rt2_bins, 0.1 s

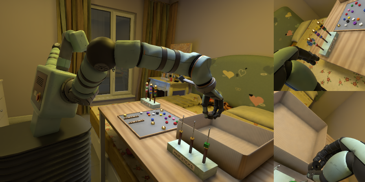R 395 -677 1010, 0 0 -100, 88 -47 0, 16, tips 14 26 105, 18 55 105, 3 53 105. L 531 242 1077, 0 0 -100, -77 64 0, 81, tips 13 10 103, 18 -89 104, 3 -90 105. Base. Camera -151 -854 1209, 67 70 -23, 73 -68 5

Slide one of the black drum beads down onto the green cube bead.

0 128 128 128 128 128 128 253 128 128 128 128 128 128 128 128 128 128 128 128 128 128 128 0 128 128 128 128 128 128 128 128 128 128 128 127
